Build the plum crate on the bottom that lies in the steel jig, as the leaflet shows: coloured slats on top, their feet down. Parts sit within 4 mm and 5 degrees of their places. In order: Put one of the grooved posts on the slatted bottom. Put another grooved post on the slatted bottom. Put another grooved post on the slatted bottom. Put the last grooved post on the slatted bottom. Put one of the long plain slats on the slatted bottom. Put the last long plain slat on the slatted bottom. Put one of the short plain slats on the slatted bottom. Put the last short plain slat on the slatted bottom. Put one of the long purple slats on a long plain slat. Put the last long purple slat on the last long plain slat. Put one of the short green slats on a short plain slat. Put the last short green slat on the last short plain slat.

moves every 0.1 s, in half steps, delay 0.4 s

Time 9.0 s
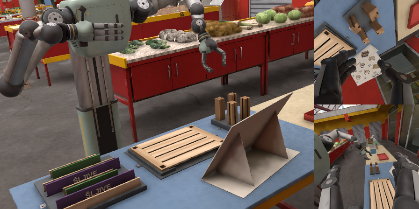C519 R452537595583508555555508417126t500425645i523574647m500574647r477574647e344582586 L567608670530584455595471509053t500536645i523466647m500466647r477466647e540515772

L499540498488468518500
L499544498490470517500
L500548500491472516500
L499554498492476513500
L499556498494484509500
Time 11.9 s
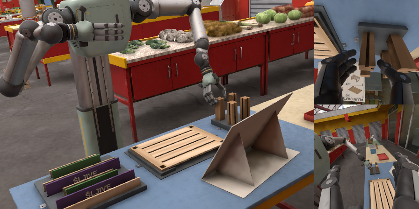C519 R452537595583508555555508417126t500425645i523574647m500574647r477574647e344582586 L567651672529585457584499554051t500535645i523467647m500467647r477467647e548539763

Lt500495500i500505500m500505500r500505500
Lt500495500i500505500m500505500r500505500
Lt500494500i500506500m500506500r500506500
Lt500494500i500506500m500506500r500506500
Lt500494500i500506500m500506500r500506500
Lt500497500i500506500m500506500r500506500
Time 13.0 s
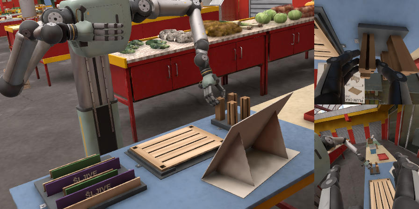C519 R452537595583508555555508417126t500425645i523574647m500574647r477574647e344582586 L567651672529585456584499554033t500527646i523477647m500477647r477478647e548539763

L498472501
L497448499t500476491i500514496m500514496r500513497
L490436492502500499500t500481494i500511497m500511497r500510498
L480440478r500510497
L462458451t500480493
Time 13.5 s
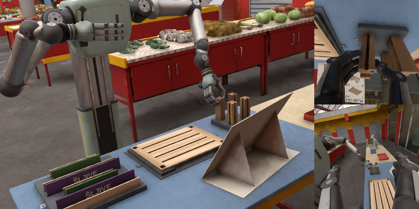C519 R452537595583508555555508417126t500425645i523574647m500574647r477574647e344582586 L567650672529585456584499554030t500524644i523477646m500477647r477478646e548537763

L445482426498502501500t500477491i500513496m500513496r500512496
L438496414t500475489i500514495m500515495r500513495
L437498412t500473489i500515495m500516495r500514495
L436498413e518586420
L436498413500502500500t500474489e515578409
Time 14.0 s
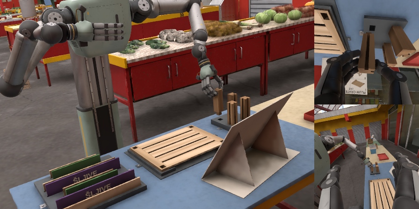C519 R452537595583508555555508417126t500425645i523574647m500574647r477574647e344582586 L561637664529585457584499554030t500525645i523478646m500477647r477478647e549538761

L437498415
L435498416499500503500i500511497m500517494
L437498415
L437498415498502501500
L437500415
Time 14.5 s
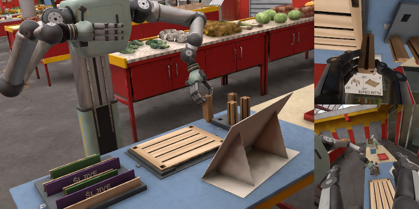C519 R452537595583508555555508417126t500425645i523574647m500574647r477574647e344582586 L544637640528585455585499552030t500524644i523480646m500477647r477478646e553561739

L438500417
L436498413
L437498415499502503500
L435498416
L438498417
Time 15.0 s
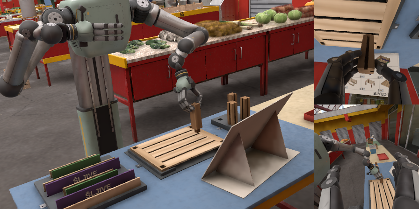C519 R452537595583508555555508417126t500425645i523574647m500574647r477574647e344582586 L527637616526585454586501552030t500524644i523480646m500477647r477478646e548576709

L438498417
L437496415498502501500
L436498418
L438496417498502501500e450486420
L440498420498502501500
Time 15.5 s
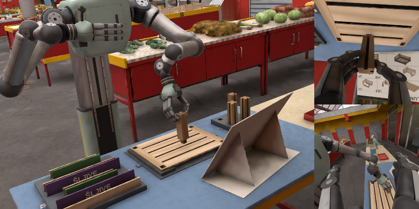C519 R451537595583508555555508417126t500425645i523574647m500574647r477574647e344582586 L508637589525585454586502551030t500524644i523480646m500477647r477478646e536581681

L445500426
L462510451498502501500
L477518474
L495514493
L499504503
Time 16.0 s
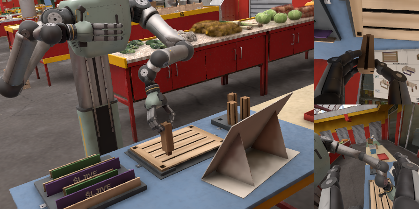C519 R451538594583508555555508417126t500425645i523574647m500574647r477574647e344582586 L492638566524585453587503550030t500524644i523480646m500477647r477478646e521578661

L501500504498500501500
hold
hold
hold
hold
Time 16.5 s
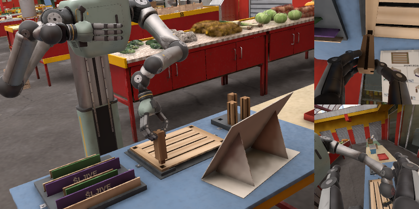C519 R451537595583508555555508417126t500425645i523574647m500574647r477574647e344582586 L489641562523585453587503549030t500524644i523480646m500477647r477478646e519578659

L502496506
L503496508
hold
hold
hold
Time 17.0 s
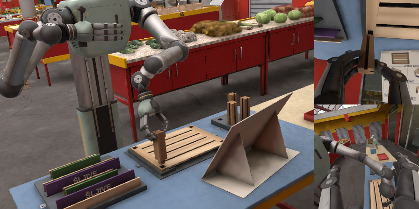C519 R451538594583508555555508417126t500425645i523574647m500574647r477574647e344582586 L489641562523585453587504549030t500524644i523480646m500477647r477478646e519578659

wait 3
L501500502501502502500
L504504499504504502500i500510497m500518493
L506506498506504501500
L504506499507504503500
L502508499507504503500
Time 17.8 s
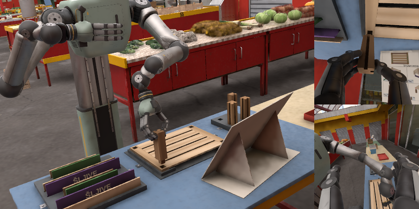C519 R451537594583508555555508417126t500425645i523574647m500574647r477574647e344582586 L489641562523585453587504549030t500524644i523480646m500477647r477478646e519578659

L503508501504504502500
L503508501503502501500
L502508503
L499508503
L501508504
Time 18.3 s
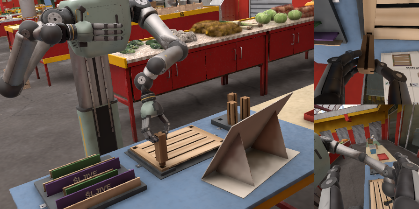C519 R451538594583508555555508417126t500425645i523574647m500574647r477574647e344582586 L491644561519588457589503545030t500524644i523480646m500477647r477478646e518577657

L501508504
L499508503
L499508503
L499508503
L502508503
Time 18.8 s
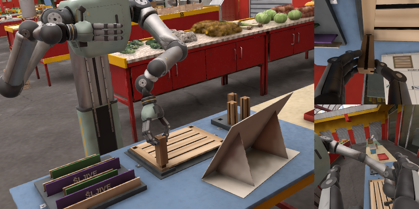C519 R451538594583508555555508417126t500425645i523574647m500574647r477574647e344582586 L491647561519588458589502545030t500524644i523480646m500477647r477478646e518577657

L502508503
L501508504500502500500
L499504503
hold
hold
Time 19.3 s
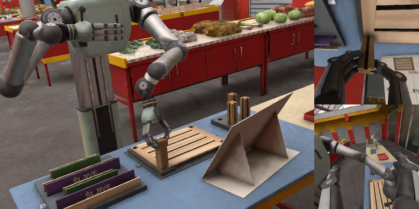C519 R451537594583508555555508417126t500425645i523574647m500574647r477574647e344582586 L491650561519588458589502545030t500524644i523480646m500477647r477478646e517578658

Lt500487496i500505499m500510497r500507498
Lt500499500i500501500m500501500r500501500
Lt500501500i500499500m500499500r500499500
hold
Lt500501500i500498500m500499500r500499500
Li500498500r500499500
Lt500504500i500494500m500496500r500495500
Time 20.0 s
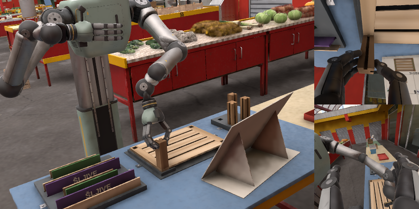C519 R451537595583508555555508417126t500425645i523574647m500574647r477574647e344582586 L491650561519589458589502545032t500525645i523480646m500476647r477477647e517578658

Lt500506500i500492500m500495499
Lt500505500m500497499
Lt500502500i500497501
L501486504t500502500i500497500m500498500r500497500
L501462504t500505500i500495500m500495500r500495500
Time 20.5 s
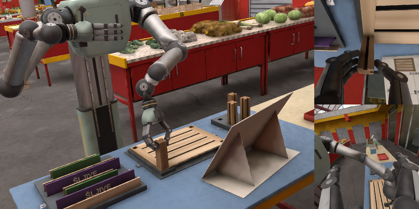C519 R451537594583508555555508417126t500425645i523574647m500574647r477574647e344582586 L491651561519589458589502545040t500529645i523474646m500472647r477473647e517578658

L507446510m500496500r500495500
L516442523
L532454543500498500500
L551476567
L562494583500496500500e557508562
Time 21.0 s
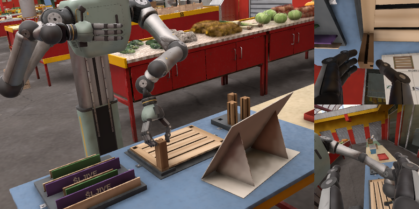C519 R451537594583508555555508417126t500425645i523574647m500574647r477574647e344582586 L491644562519588457589502545049t500534645i523467646m500467646r477468647e519577658

L567498587
L563500585502498499500
L562500583e560480570
L562498583501498497500e562472576
L563498585e552480586
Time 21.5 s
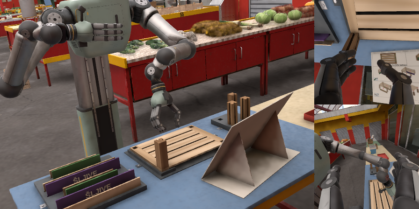C519 R451537595583508555555508417126t500425645i523574647m500574647r477574647e344582586 L505638579520588457589503546052t500536645i523466646m500467646r477466647e532578672

L562500586500498500500e543488591
L563498585e540484597
L565498584500498500500e534478598
L564498582500498500500e528472600
L562500583499498498500e518474604
